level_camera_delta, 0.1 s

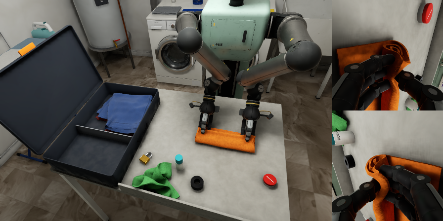R 103 815 665, -25 66 -71, 20 75 63, 7, tips 0 -18 145, 23 -3 144, 0 7 146, -23 -1 144. L 299 813 602, -24 66 -71, -22 -75 -62, 6, tips 0 16 145, 23 2 144, 0 -8 146, -23 0 144. Base. Camera 853, -7 70 71, 99 10 0

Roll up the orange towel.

R500499500501500500493t500522489i500498498m500490496r500498498 L501500500501499500494t500479488i500504497m500509497r500504497 B500500500
